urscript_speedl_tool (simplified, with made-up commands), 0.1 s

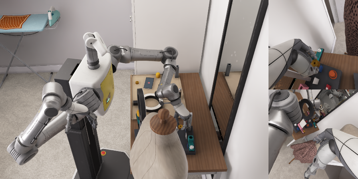R -280 945 844, -8 97 -21, 88 17 45, 104, tips 9 -10 133, 25 112 135, 7 113 135, -11 113 131. L 237 1285 1133, -1 100 -6, -70 3 71, 22, tips 15 -30 134, 26 -68 135, 6 -67 136, -11 -47 60. Base. Camera 1515, -2 65 76, 100 4 0

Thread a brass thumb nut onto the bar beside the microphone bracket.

right: speedl(in_tool([0.000, 0.000, 0.000, 0.00, 0.00, 0.00]), a=5)
right: rq_move(0)
right: set_thumb([0.000, 0.000, 0.000])
right: set_index([0.000, 0.000, 0.000])
right: set_middle([0.000, 0.000, 0.000])
right: set_ring([0.000, 0.000, 0.000])
left: speedl(in_tool([0.066, -0.217, 0.063, 0.04, -0.02, -0.64]), a=5)
left: rq_move(238)
left: set_thumb([0.000, 0.000, 0.000])
left: set_index([0.000, 0.000, 0.000])
left: set_middle([0.000, 0.000, 0.000])
left: set_ring([0.000, 0.000, 0.000])
set_base([0.000, 0.000, 0.00])
